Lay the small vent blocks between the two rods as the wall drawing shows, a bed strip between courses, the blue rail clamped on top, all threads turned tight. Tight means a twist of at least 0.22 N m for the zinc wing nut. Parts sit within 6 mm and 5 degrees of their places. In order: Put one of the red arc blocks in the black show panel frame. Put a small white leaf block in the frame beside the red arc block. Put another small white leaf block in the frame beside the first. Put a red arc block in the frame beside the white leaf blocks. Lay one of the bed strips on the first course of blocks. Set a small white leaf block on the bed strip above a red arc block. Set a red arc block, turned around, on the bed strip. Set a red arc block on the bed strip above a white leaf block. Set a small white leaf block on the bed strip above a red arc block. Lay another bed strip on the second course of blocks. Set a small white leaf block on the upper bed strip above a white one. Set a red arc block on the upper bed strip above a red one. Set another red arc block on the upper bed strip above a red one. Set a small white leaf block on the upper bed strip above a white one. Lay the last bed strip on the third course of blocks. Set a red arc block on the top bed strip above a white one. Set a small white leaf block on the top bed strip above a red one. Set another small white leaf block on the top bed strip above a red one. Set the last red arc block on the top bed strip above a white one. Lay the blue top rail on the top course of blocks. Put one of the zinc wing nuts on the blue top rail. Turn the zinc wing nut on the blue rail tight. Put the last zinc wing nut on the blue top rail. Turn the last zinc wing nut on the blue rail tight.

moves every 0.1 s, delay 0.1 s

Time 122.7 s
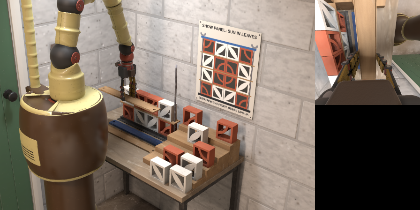C524 R466735820500600500431500428057e437577772

R515446515
R515447515
R515447515
R516448515
R517448517
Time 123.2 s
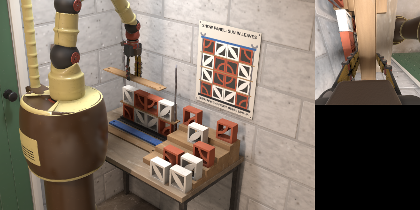C524 R473708828500600500431500428057e433566764

R517449518
R518451519
R520454521
R523462524
R525473527
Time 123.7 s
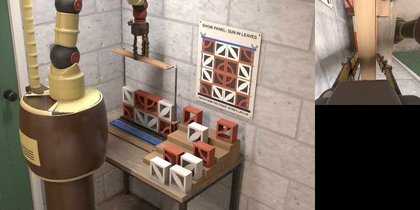C524 R484684840500600499431500428057e434562764

R524489526500499500500
R521501522
R513509513
R506510505
R501506499
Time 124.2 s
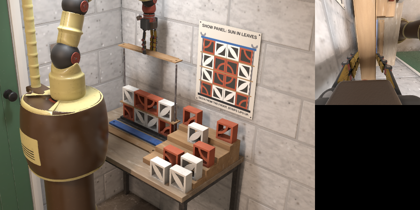C524 R493685850500600499431499427057e441568772

hold
hold
hold
R500502499
R500505499500501501500
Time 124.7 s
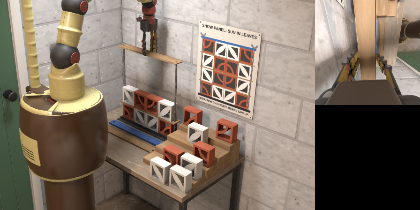C524 R493686850500600499431500427057e441569772

R499507499
R500506498501501500500
R499506498
R499505498501500500500
R500506498
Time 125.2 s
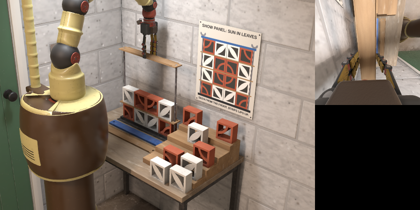C524 R493691850500600500430500428057e442570773

R500507498
R500506499
R500504499
hold
hold
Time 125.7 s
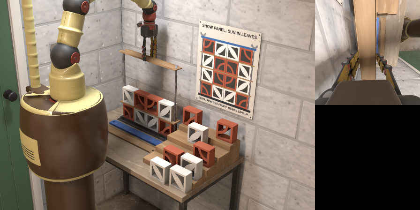C524 R493694850499600500430499428057e443572774

hold
hold
hold
R499503497
R499507497
R499511497
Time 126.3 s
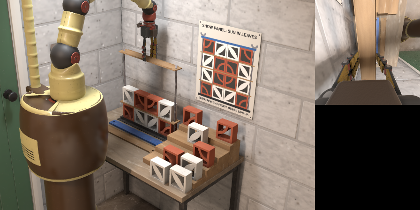C524 R493696850499600500430500428057e443572774

R500512498
R500514498
R500514498
R500514498
R500514498
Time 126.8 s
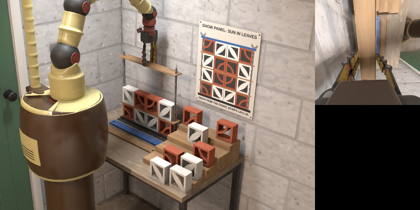C524 R493703850499600500431499428057e444576777

R499514498
R499514498
R499514498
R500514498
R500514498
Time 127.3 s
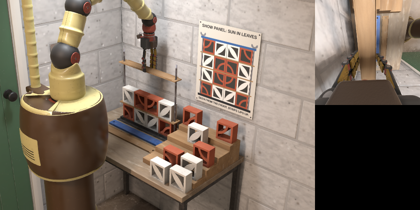C524 R493712850499600500431499428057e446580779

R500513499
R500513498
R499514498
R499515498
R499514498
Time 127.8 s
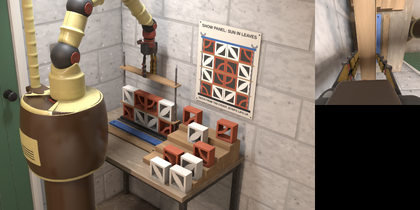C524 R493721850499600500431499428057e448584782

R500514498
R500514498
R500513498
R500513498
R500514499
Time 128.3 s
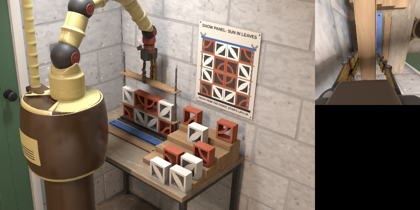C524 R493729850499600500431499428057e450589785

R500514499
R499514498
R499514498
R499514498
R500513499
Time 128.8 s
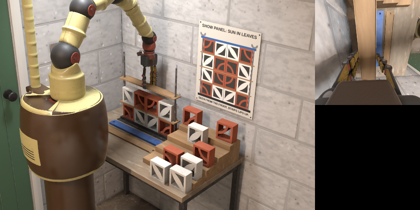C524 R493738850499600500431499428057e451595787

R500514498
R500514498
R500513498
R500512498
R499509498
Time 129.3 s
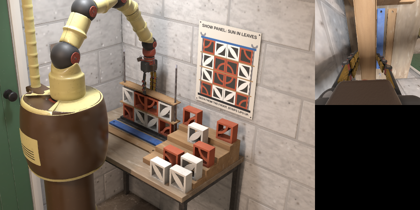C524 R493746850499600500431499428057e453600790

R499506499
hold
hold
R500498499500500500500
hold
